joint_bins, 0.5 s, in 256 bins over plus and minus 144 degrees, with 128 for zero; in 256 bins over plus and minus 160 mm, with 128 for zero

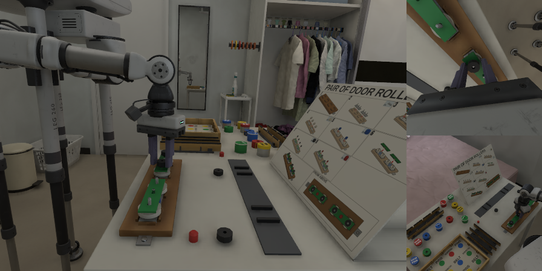R joints 100 96 -93 121 -86 84 119, 562 -260 55, 0 0 -100, -99 14 0, 33. Torso joints 557. Base. Camera 792 -794 274, -22 94 -25, 97 23 4

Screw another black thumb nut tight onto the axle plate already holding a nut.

128 127 129 128 127 130 72 77 130 128 128 128
